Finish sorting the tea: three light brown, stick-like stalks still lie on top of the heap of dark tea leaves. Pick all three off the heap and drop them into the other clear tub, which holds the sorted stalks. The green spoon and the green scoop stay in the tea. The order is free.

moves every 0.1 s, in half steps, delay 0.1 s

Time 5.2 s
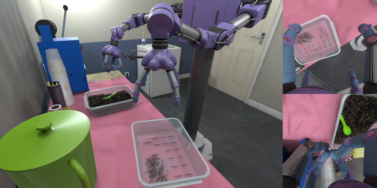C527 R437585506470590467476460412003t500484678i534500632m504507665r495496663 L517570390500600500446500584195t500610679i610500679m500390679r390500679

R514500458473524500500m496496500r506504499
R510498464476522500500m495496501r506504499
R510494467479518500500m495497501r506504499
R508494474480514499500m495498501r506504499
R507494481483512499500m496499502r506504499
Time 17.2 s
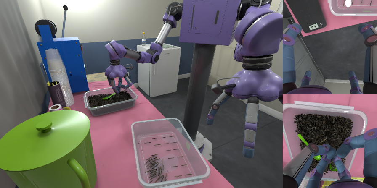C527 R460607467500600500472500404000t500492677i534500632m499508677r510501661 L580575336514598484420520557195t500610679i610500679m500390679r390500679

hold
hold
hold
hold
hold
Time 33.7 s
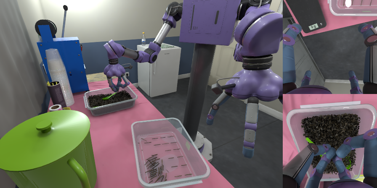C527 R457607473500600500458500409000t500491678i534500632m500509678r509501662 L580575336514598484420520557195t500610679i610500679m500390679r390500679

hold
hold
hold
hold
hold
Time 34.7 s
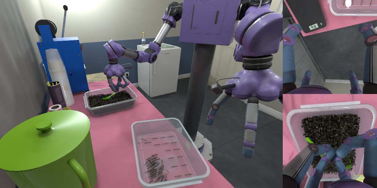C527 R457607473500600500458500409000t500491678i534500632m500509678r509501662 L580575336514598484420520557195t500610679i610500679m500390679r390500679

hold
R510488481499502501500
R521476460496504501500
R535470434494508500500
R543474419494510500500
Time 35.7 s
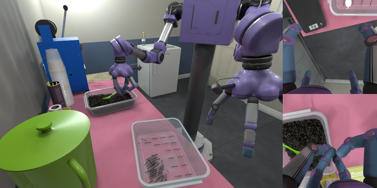C527 R472599443499600492449492414000t500491678i534500632m500509678r509501662 L580575336514598484420520557195t500610679i610500679m500390679r390500679

R549492405491510502500
R549494405491510502500
R549496405491510502500
R549500405491510502500
R550502406490510501500
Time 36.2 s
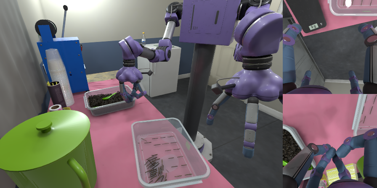C527 R485598418497599486441487420000t500491678i534500632m500509678r509501662 L580575336514598484420520557195t500610679i610500679m500390679r390500679

R550506406490510501500
R549510405490508501500
R547516406491508502500
R546520410491510502500
R541528420490510501500
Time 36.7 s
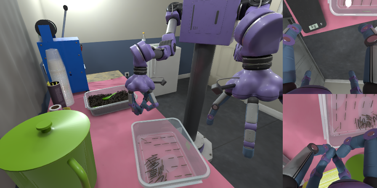C527 R497600394494598480435481426000t500491678i534500632m500509678r509501662 L580575336514598484420520557195t500610679i610500679m500390679r390500679

R535534431490508501500
R527538446493506501500
R517534466
R510532481497502500500
R502532487
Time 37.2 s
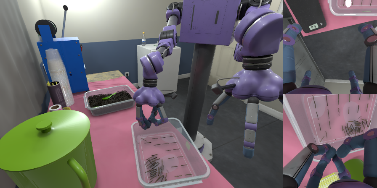C527 R505608379492597476431478431000t500491678i534500632m500509678r509501662 L580575336514598484420520557195t500610679i610500679m500390679r390500679

R500526492
hold
hold
R499500499
hold
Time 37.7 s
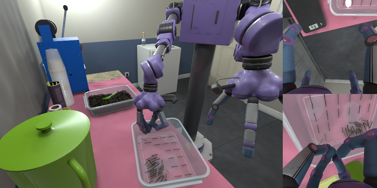C527 R505612378492597475431477431000t500491678i534500632m500509678r509501662 L580575336514598484420520557195t500610679i610500679m500390679r390500679

hold
Rt500498500m500502500
hold
Rt500497500
Rt500497500m500502500
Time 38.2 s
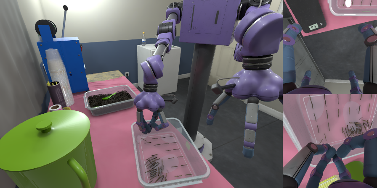C527 R505613378492597475431477431002t500489678i534500632m500511678r509500662 L580575336514598484420520557195t500610679i610500679m500390679r390500679

hold
Rt500497500m500502500
Rt500497500m500503501
hold
Rt500497501
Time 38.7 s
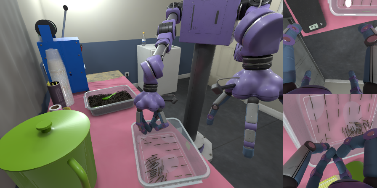C527 R505613378492597475431477431009t500485678i534500632m500513678r509500662 L580575336514598484420520557195t500610679i610500679m500390679r390500679

hold
hold
R497490503
R492480510
R491472514
R489474523500502500500
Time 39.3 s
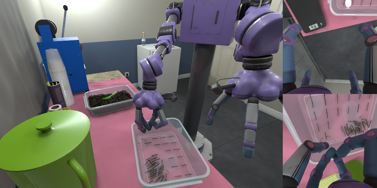C527 R504610379493597476431477431012t500483679i534500632m500514679r509500662 L580575336514598484420520557195t500610679i610500679m500390679r390500679

R475468538501506499500
R464470556504508496500
R454470571504508496500
R448474579504508496500
R443482586506510495500
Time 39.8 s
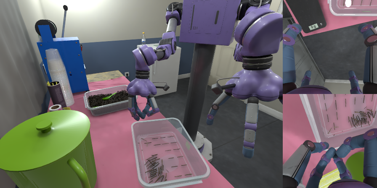C527 R496602392493597477427480435012t500483679i534500632m500514679r509500662 L580575336514598485420520557195t500610679i610500679m500390679r390500679

R440486586506510495500
R440488586507510496500
R442492588507510496500
R442494588507510493500
R442496588507510493500
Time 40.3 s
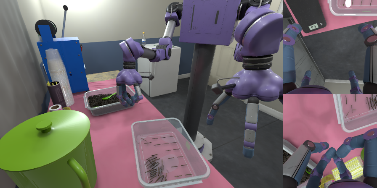C527 R481598414495598482421485441012t500483679i534500632m500514679r509500662 L580575336513598484420520557195t500610679i610500679m500390679r390500679

R440498586506510495500
R440500586506510495500
R440500589506510495500
R442500588507510496500
R443504586507510496500
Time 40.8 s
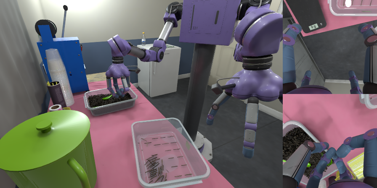C527 R466597437498599486416491447012t500483679i534500632m500514679r509500662 L580575336513598484420520557195t500610679i610500679m500390679r390500679

R442506585506510495500
R440508586506510495500
R440510586506510495500
R443514583506510495500
R444518585506510495500
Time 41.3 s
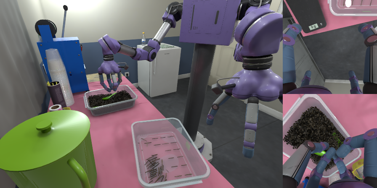C527 R451599459501600491411497455012t500483679i534500632m500514679r509500662 L580575336513598484420520557195t500610679i610500679m500390679r390500679

R452524573503508497500
R463528555501504499500
R480524532
R492510512
hold
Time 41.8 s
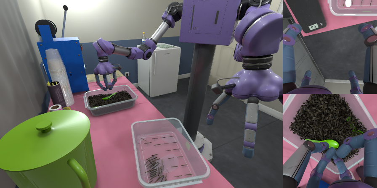C527 R442605474503600493409500459012t500483679i534500632m500514679r509500662 L580575336514598484420520557195t500610679i610500679m500390679r390500679

R500500500
hold
hold
Rt500491503i505500511m500510504r487500509
Rt500463509i532500537m500538510r440500526
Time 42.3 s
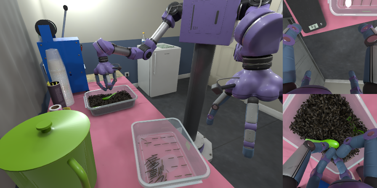C527 R442605474503600493409500459012t500483679i534500632m500514679r509500663 L580575336514598484420520557195t500610679i610500679m500390679r390500679

Rt500436507i577500541m500562508r384500517
Rt500426499i596500520m500576500r372500495
Rt500444492i579500494m500565491r403499477
Rt500467491i543500482r445499471
hold
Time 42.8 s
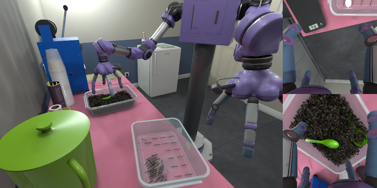C527 R442605474503600494409500459180t500399682i635500667m500598683r371500671 L580575336514598484420520557195t500610679i610500679m500390679r390500679

Rt500494498r489500491
Ri504500496
R499502499t500500499r493500494
R490510495497500494500t500501500i503500497
R483520493495502491500i503500497
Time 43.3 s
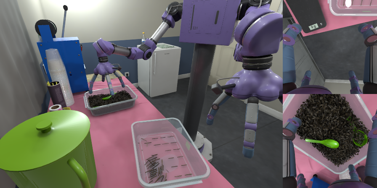C527 R442605474503600493409500459195t500390679i642500661m500610679r355500659 L580575336514598484420520557195t500610679i610500679m500390679r390500679

R479528495493502490500i503500497
R485532495495500491500
R490526498i503500497
R496520498499500499500i503500497
Ri503500497
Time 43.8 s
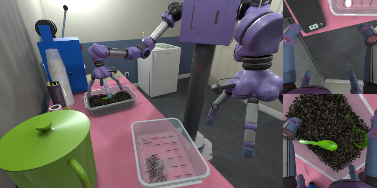C527 R438612472510599490409505459195t500390679i640500663m500610679r354500658 L580575336514598484420520557195t500610679i610500679m500390679r390500679

R500504500i503500497
Ri503500497
hold
hold
hold
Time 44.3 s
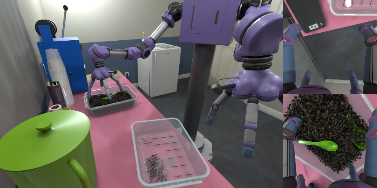C527 R438613472511599490409505459195t500390679i637500665m500610679r354500658 L580575336514598484420520557195t500610679i610500679m500390679r390500679

R499500499i506500495
R496500498
R496500498
R496500498i505500496
R496500498i505500496
